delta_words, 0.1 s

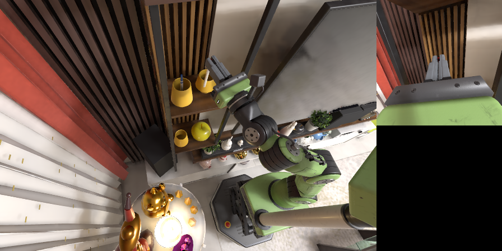R 74 336 387, -51 -19 84, 86 -8 51, 6. Camera 1835, 2 87 49, 100 -3 0

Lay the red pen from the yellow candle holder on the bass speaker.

R left 25 down 31 near 51 ccw 11 tipright 8 close 5
